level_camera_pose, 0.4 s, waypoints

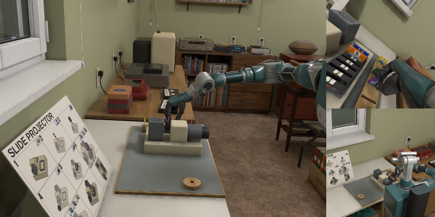R 65 488 1358, -15 99 0, -99 -15 0, 5, tips 15 35 125, 24 55 126, 6 56 126, -10 40 66, -22 39 59. Camera 555, 1 31 95, 100 -4 0
R516622590485599500401485500005t500500500i500500500m500500500r500500500l500500500

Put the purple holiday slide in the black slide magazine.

R516623589485599500401485500000t500507498i499494498m500495498
